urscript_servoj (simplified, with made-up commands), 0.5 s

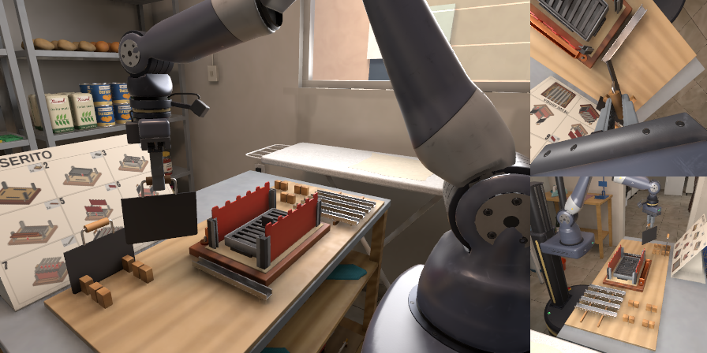R joints -12 39 66 2 74 -45, 575 120 230, 1 3 -100, -84 55 1, 15. Torso joints 535. Base. Camera 77 462 427, 56 -77 -31, -81 -59 -1
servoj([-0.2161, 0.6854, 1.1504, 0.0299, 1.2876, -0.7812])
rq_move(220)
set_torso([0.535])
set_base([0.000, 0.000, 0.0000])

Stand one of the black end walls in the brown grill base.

servoj([-0.0835, 0.4670, 1.4044, 0.0324, 1.2097, -0.2954])
rq_move(251)
set_base([0.000, 0.000, 0.0001])
